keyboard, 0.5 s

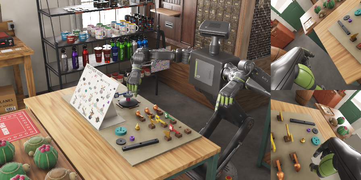R 7 834 1722, 3 100 -2, -31 -1 -95, 9, tips 15 30 124, 16 64 125, 6 44 75, -10 40 66, -21 39 59. L 446 735 1374, 0 100 0, 83 0 56, 72, tips 15 12 123, 15 -106 124, 6 -43 74, -10 -40 66, -22 -39 60. Base. Camera 1008, 0 42 91, 100 0 0

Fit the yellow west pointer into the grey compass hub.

R> d111 f5 s74 k1 e28 l3 L> s1 x1
